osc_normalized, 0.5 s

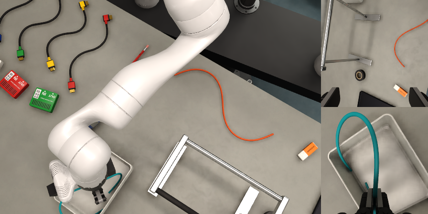R 694 -185 114, 21 -3 -98, -67 -73 -12, 3. L 331 212 342, 48 -22 -85, -87 -6 -48, 85. Camera 628 -27 948, -21 -10 -97, -40 92 0

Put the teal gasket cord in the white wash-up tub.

[-0.200, -0.063, -0.286, 0.250, 0.386, -0.297, 0.99, 0.000, 0.000, 0.000, 0.000, 0.000, 0.000, -1.00]
